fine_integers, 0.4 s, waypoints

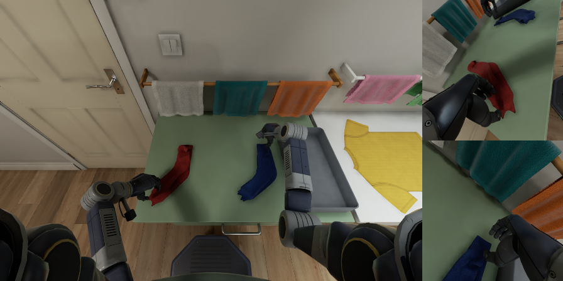R 579 -262 878, 0 0 -100, 100 5 0, 37, tips 15 21 124, 21 73 125, 4 73 125, -13 73 122, -28 76 109. L 339 248 838, 1 0 -100, -75 67 -1, 38, tips 15 -20 124, 21 -73 125, 4 -74 125, -12 -74 122, -28 -75 110. Base. Head 0 55. Camera 105 0 1559, 57 0 -82, 0 -100 0
57851,-26235,87774,-21620,-22787,-8,3683,1476,2090,12439,2120,7292,12519,393,7255,12514,-1265,7310,12175,-2768,7554,10930,33873,24772,83801,-12835,28624,-77,3799,1452,-2042,12407,2099,-7319,12493,386,-7362,12497,-1248,-7404,12169,-2791,-7517,10954,0,0,0,-5,9607

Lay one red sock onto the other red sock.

57859,-26239,87780,-21618,-22785,-18,3712,1487,2077,12441,2113,7224,12515,396,7262,12510,-1262,7317,12172,-2757,7502,10929,33653,24227,81723,-12753,28547,-382,3908,1463,-2017,12409,2099,-7419,12493,386,-7463,12497,-1244,-7415,12167,-2791,-7617,10954,-16,-4,0,0,9607
